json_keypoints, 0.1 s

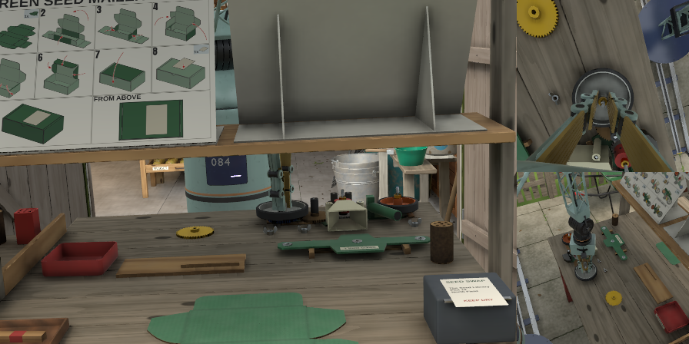R 570 165 906, 0 0 -100, -89 45 0, 21. Camera 2398 171 1363, -98 -3 -21, -2 100 -5
{"arm": {"points": [570.0, 165.2, 1025.6, 588.1, 155.7, 905.6, 551.5, 174.1, 905.6]}}

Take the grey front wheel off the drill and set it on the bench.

{"arm": {"points": [570.1, 165.3, 1040.1, 578.9, 160.5, 920.1, 561.0, 169.5, 920.1]}}
